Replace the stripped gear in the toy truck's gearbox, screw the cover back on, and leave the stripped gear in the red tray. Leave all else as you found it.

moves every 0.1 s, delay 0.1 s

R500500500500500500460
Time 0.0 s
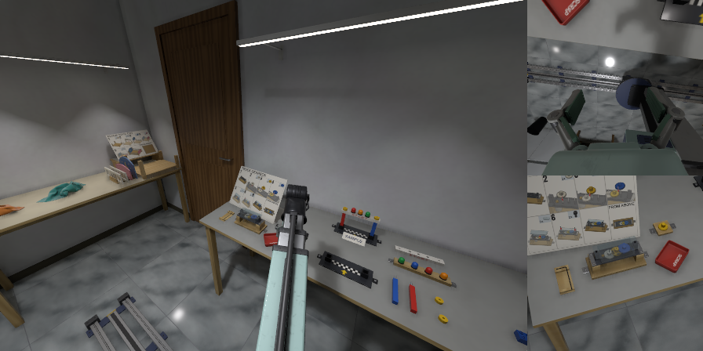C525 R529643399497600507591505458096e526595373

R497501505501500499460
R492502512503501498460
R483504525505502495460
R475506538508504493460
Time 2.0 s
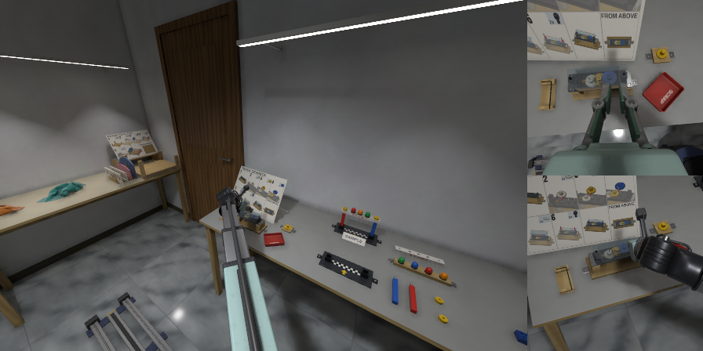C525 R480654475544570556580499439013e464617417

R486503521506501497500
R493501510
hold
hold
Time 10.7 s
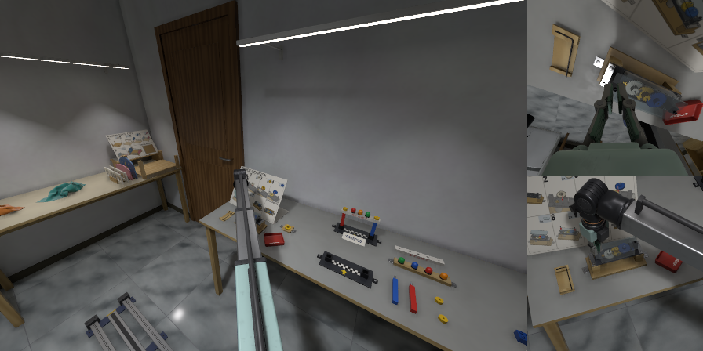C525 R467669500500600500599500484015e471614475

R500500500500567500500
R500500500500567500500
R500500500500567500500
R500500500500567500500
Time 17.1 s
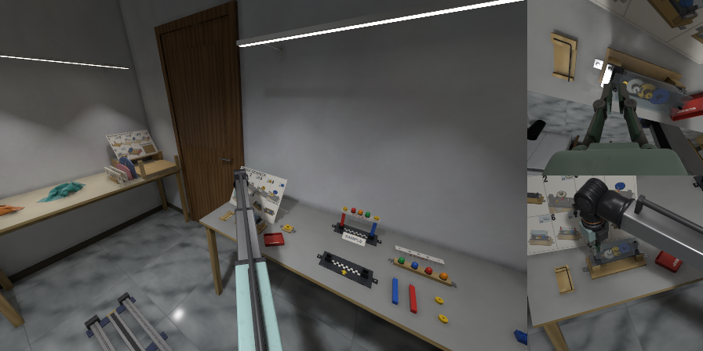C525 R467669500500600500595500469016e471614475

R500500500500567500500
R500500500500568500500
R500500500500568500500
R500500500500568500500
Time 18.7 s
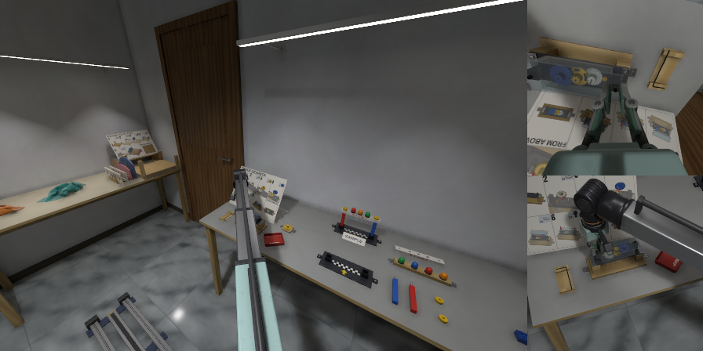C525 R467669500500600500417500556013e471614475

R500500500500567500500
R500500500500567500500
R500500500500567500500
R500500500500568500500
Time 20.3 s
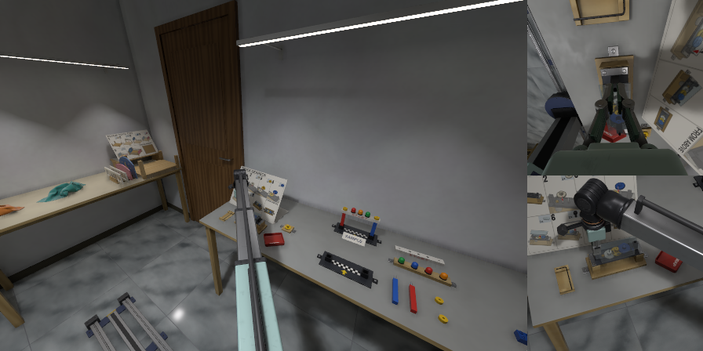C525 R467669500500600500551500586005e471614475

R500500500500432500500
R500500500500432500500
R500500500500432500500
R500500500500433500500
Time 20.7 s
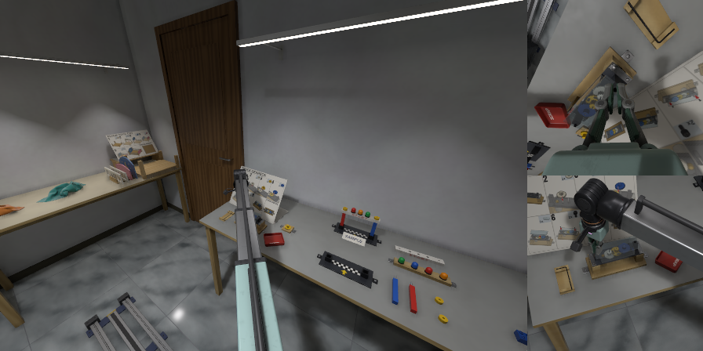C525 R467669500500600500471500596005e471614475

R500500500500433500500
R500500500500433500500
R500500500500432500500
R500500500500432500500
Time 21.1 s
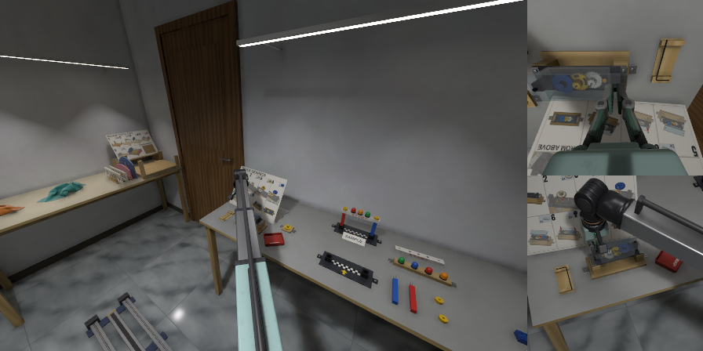C525 R467669500500600500406500534005e471614475

R500500500500432500500
R500500500500433500500
R500500500500433499500
R500501500500433499500
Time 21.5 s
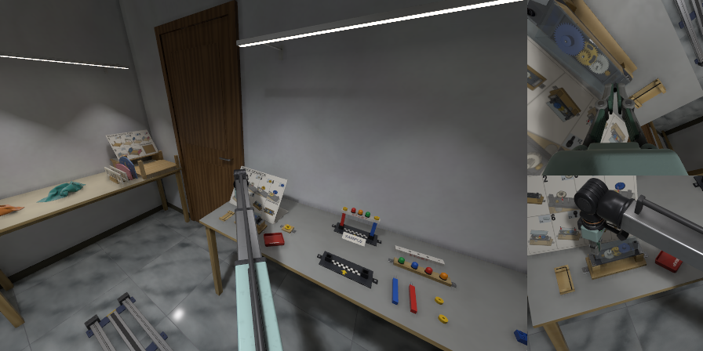C525 R467669500500600500407500463005e471614475

R500501500500432500500
R500501500500432500500
R500501500500432500500
R500501500500433500500
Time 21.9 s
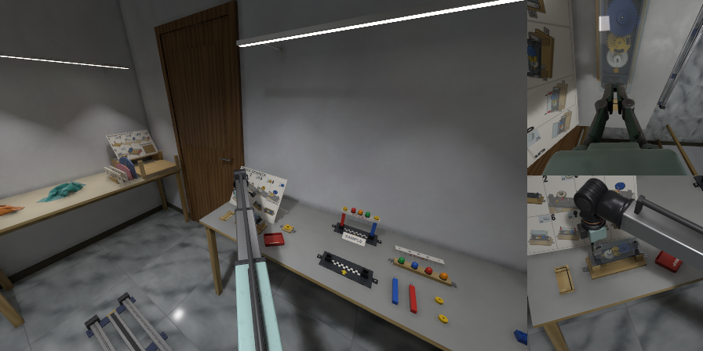C525 R467669500500600500475500403005e471614475

R500501500500433500500
R500501500500433500500
R500501500500432500500
R500501500500432500500
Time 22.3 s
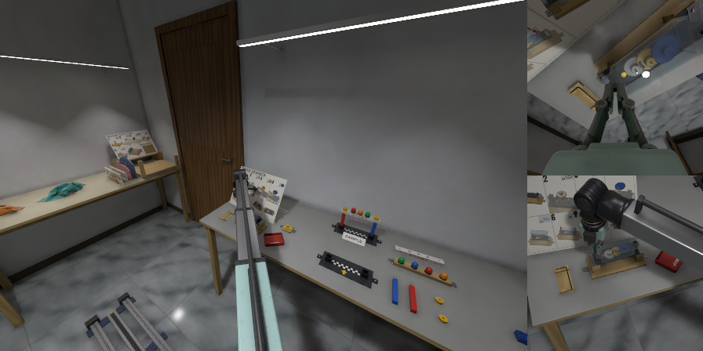C525 R467669500500600500545500411005e471614476

R500501500500432500500
R500501500500437500500
R500501500500456500500
R500501500500478500500
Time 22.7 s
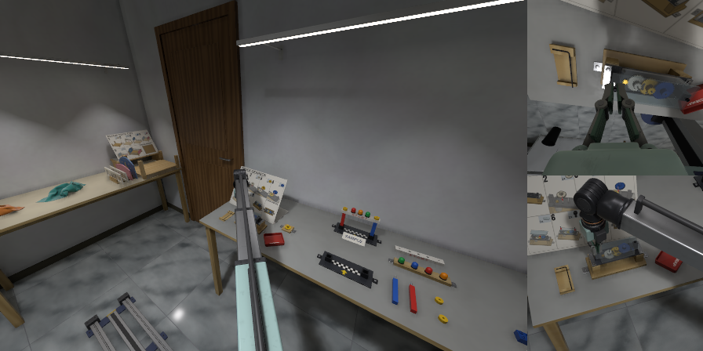C525 R467669500500600500596500472005e471614476

hold
hold
R500501500500500500500
hold
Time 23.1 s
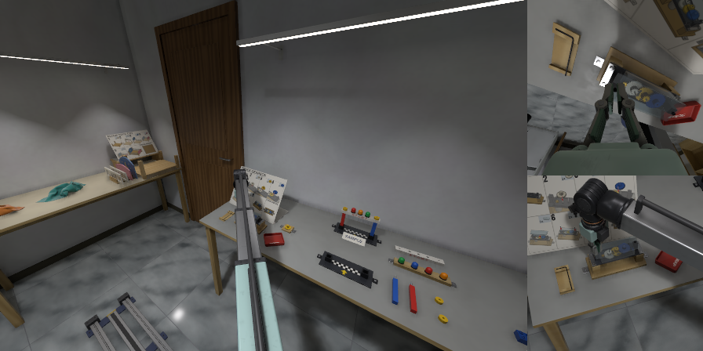C525 R467669500500600500600500491005e471614475

R500501500500504500510
R500501500500523500507
R500501500500545500500
R500500500500561500500
R500500500500566500500
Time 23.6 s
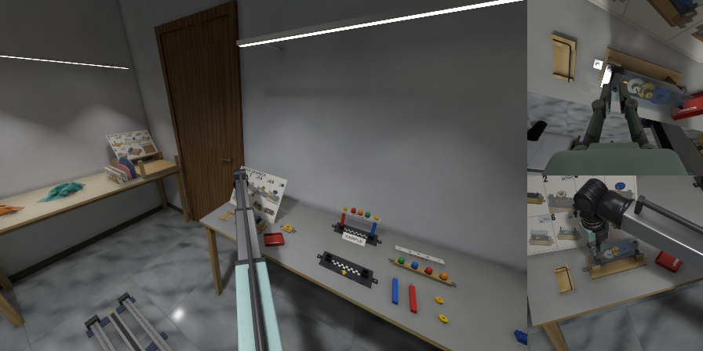C525 R467669500500600500591500459013e471614475

R500500500500567500500
R500500500500568500500
R500500500500568500500
R500500500500568500500
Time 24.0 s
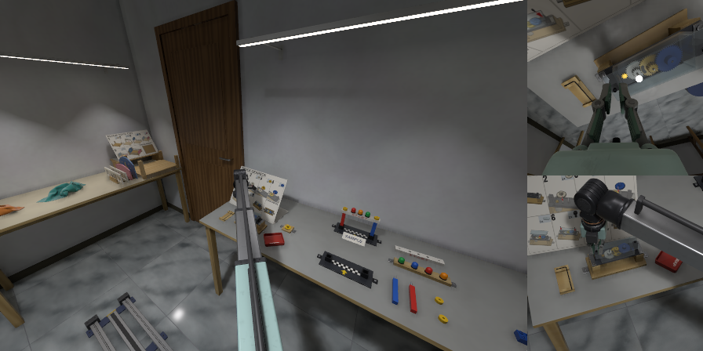C525 R467669500500600500542500409013e471614475

R500500500500567500500
R500500500500567500500
R500500500500567500500
R500500500500568500500
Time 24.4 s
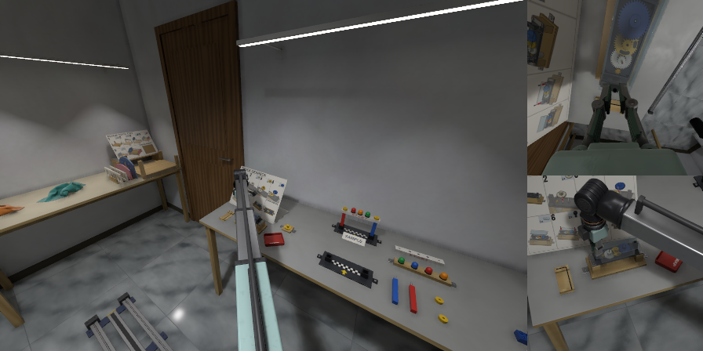C525 R467669500500600500461500408013e471614475

R500500500500568500500
R500500500500568500500
R500500500500567500500
R500500500500567500500
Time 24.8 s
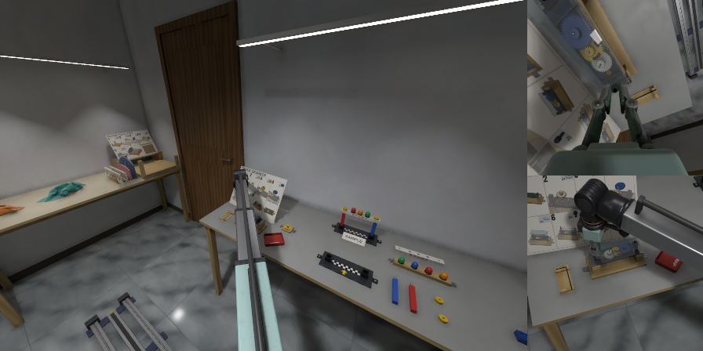C525 R467669500500600500403500477013e471614475

R500500501500567500500
R500500501500568500500
R500500500500568500500
R500500500500567500500
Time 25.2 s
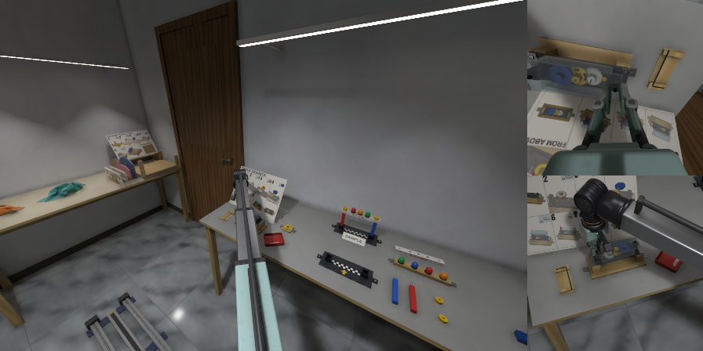C525 R467669500500600500412500547013e471614475

R500500500500567500500
R500500500500567500500
R500500500500568500500
R500500500501568500500
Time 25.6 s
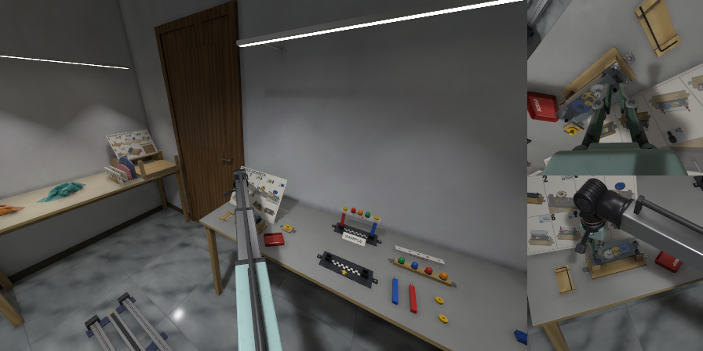C525 R467669500500600500474500597013e471614476

R500500500501568500500
R500500500500567500500
R500500500500567501500
R500500500500564500500
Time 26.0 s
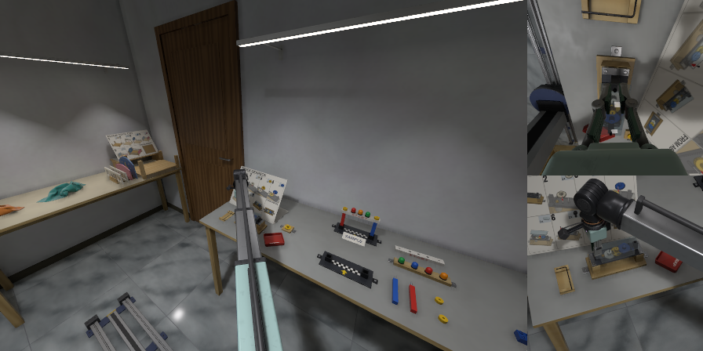C525 R467669500500600500554500584013e471614475

R500500500500545500500
R500500500500519500487
R500500500500483500500
R500500500500456500500
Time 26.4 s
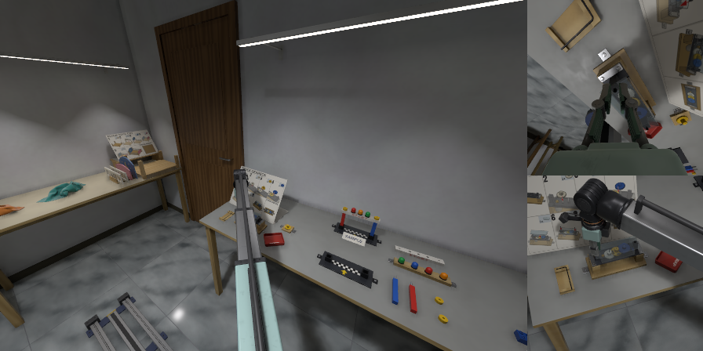C525 R467669500500600500591500541007e471614475

R500500500500439500500
R500500500500434500500
R500500500500433500500
R500500500500433500500
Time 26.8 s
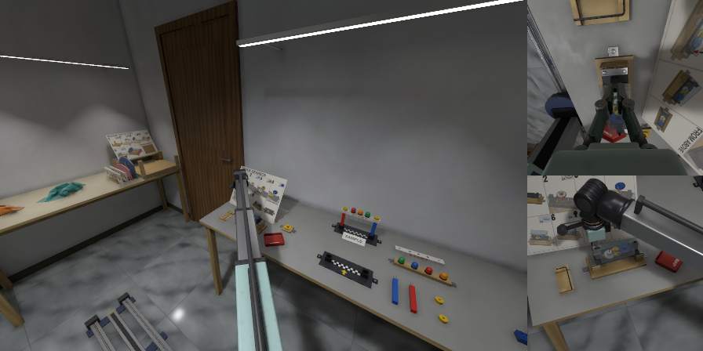C525 R467669500500600500542500591006e471614475

R500500500500432500500
R500500500500432500500
R500500500500432500500
R500500500500433500500
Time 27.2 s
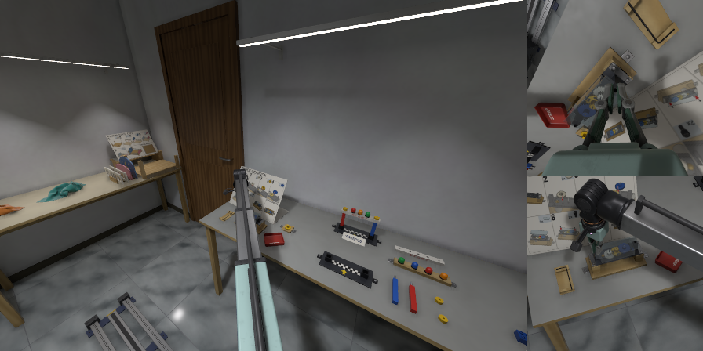C525 R467669500500600500461500592006e471614475

R500500500500433500500
R500500500500433500500
R500500500500432500500
R500500500500432500500
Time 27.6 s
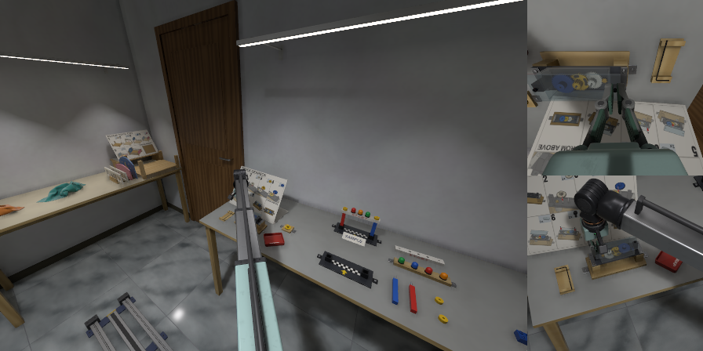C525 R467669500500600500410500543006e471614475

R500500500500432500500
R500500500500433500500
R500500500500433500500
R500500500500433500500
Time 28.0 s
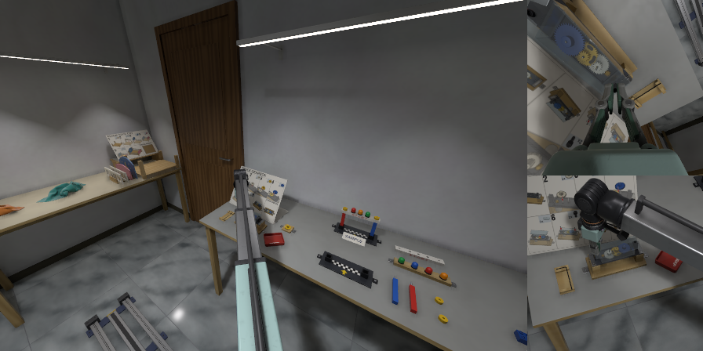C525 R467669500500600500407500463005e471614475

R500500500500432500500
R500500500500432500500
R500500500500432500500
R500500500501433500500
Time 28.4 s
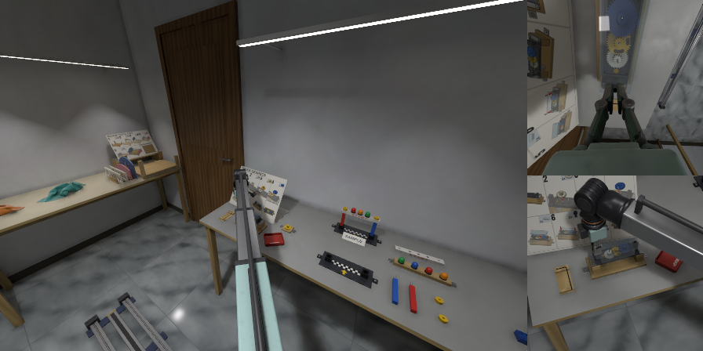C525 R468669500500600500465500406005e471614475

R500500500501433500500
R500500500500433500500
R500500500500432500500
R500501500500432500500
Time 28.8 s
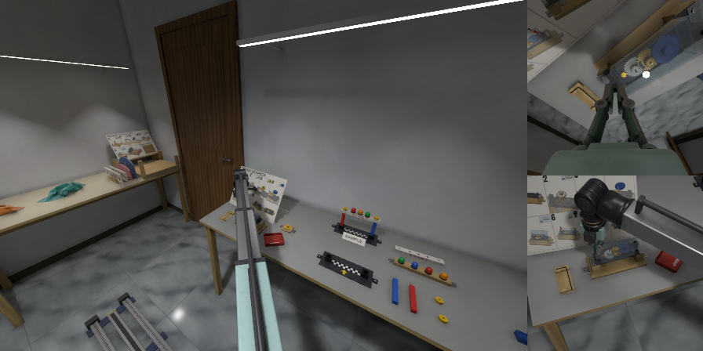C525 R468669500500600500554500416005e471614475

R500501500500432500500
R500501500500437500500
R500501500500456500500
R500501500500478500500
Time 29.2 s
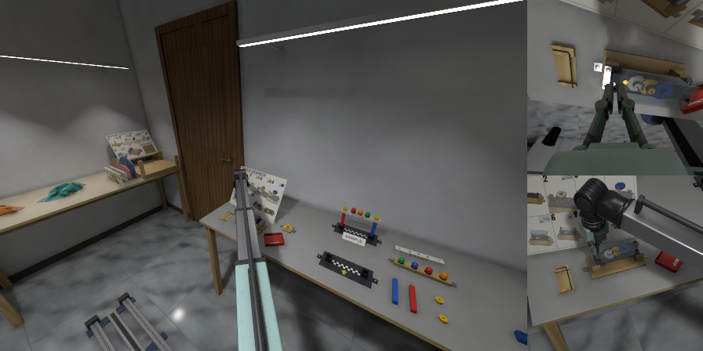C525 R467669500500600500598500480005e471614475

R500501500500493500500
hold
hold
R500501500500523500510
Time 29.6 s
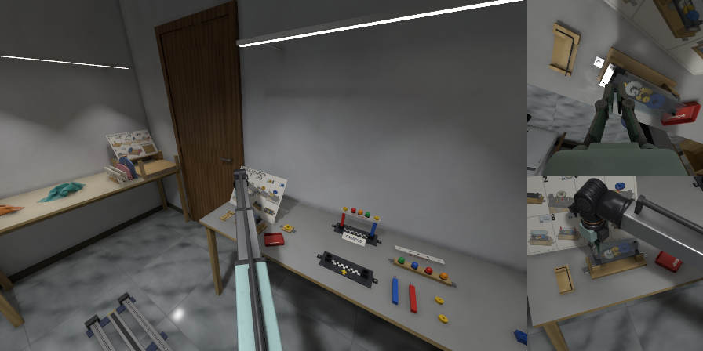C525 R467669500500600500600500492005e471614475

R500501500500546500507
R500501500500563500500
R500500500500567500500
R500500500500568500500
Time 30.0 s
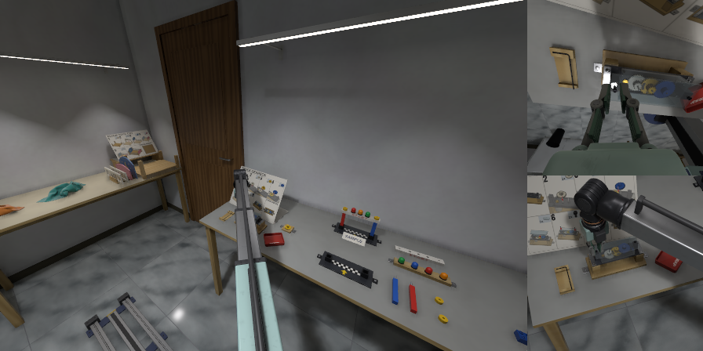C525 R468669500500600500587500450013e471614475

R500500500500568500500
R500500500500567500500
R500500500500567500500
R500500500500567500500
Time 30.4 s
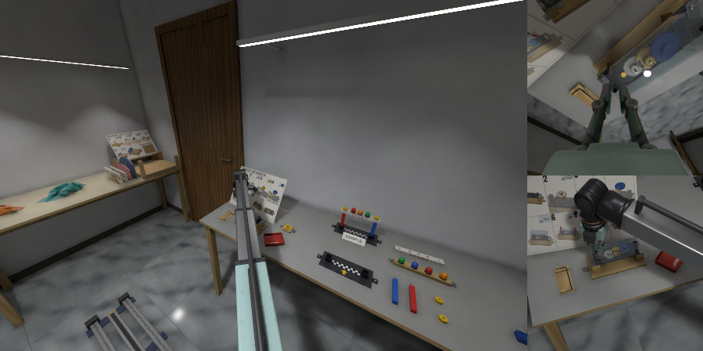C525 R468669500500600500512500401013e471614475

R500500500500568500500
R500500500500568500500
R500500500500568500500
R500500500500567500500
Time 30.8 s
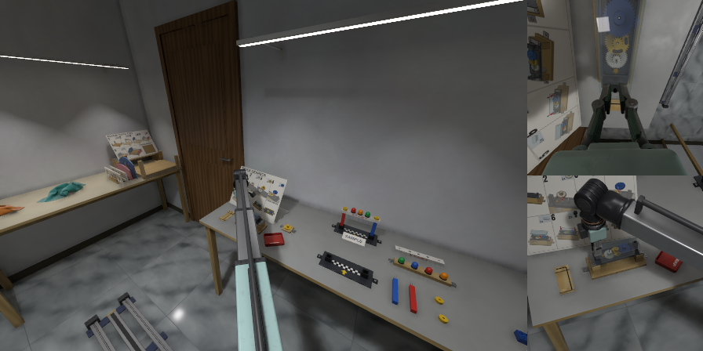C525 R468669500500600500443500418013e471614475

R500500500500567500500
R500500500500567500500
R500500500500568500500
R500500500500568500500
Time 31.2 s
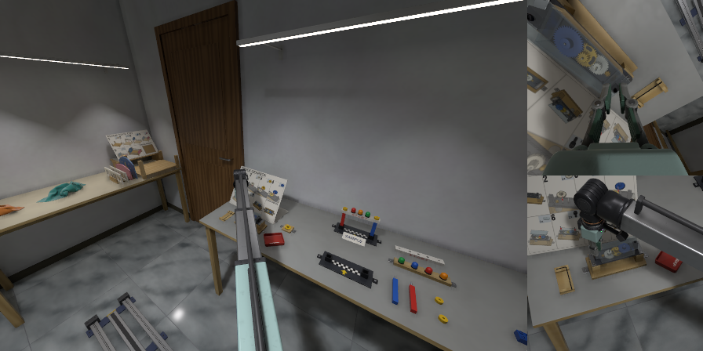C525 R468669500500600500400500496013e471614475

R500500500500568500500
R500500500500567500500
R500500500501567500500
R500500500501567500500
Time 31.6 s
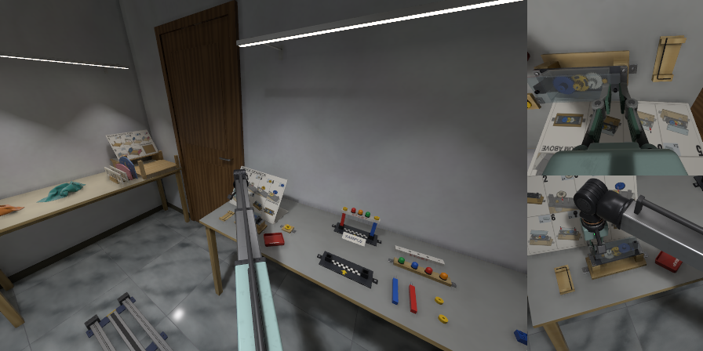C525 R468669500500600500430500571013e471614475

R500500500500568500500
R500500500500568501500
R500500500500568501500
R500500500500567500500
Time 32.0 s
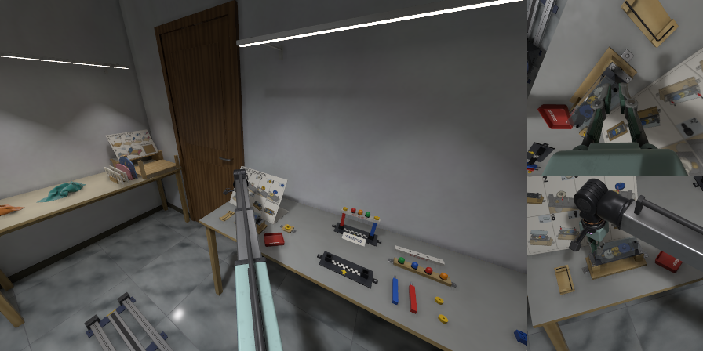C525 R468669500500600500506500600013e471614475

R500500500500567500500
R500500500500567500500
R500500500500564500500
R500500500500545500500
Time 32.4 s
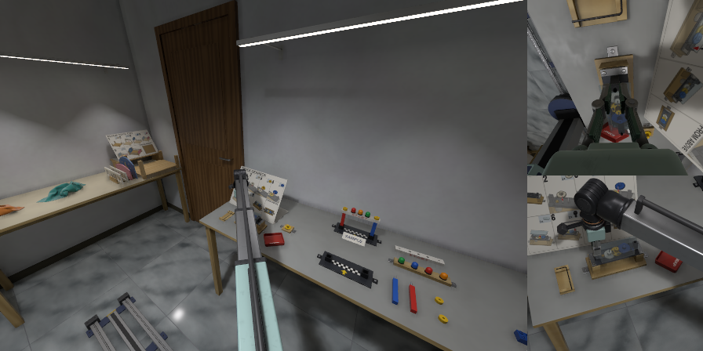C525 R468669500500600500570500571013e471614475

R500500500500519500487
R500500500500484500500
R500500500500456500500
R500500500500439500500
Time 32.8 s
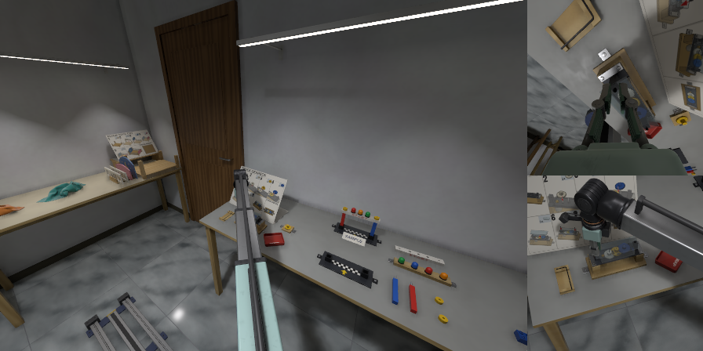C525 R467669500500600500586500552006e471614475

R500500500500433500500
R500500500500433500500
R500500500500433500500
R500500500500433500500
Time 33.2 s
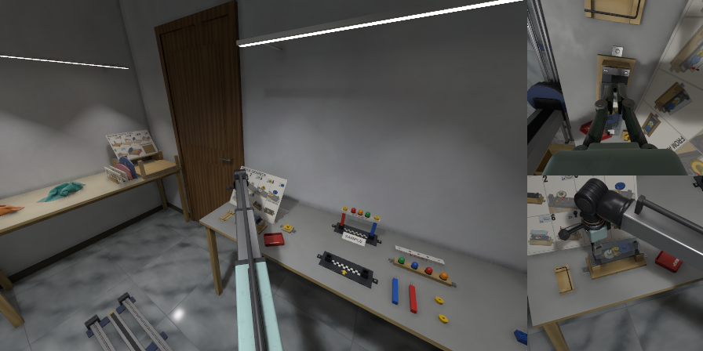C525 R468669500500600500532500595005e471614475

R500500500500432500500
R500500500500432500500
R500500500500432500500
R500500500500433500500
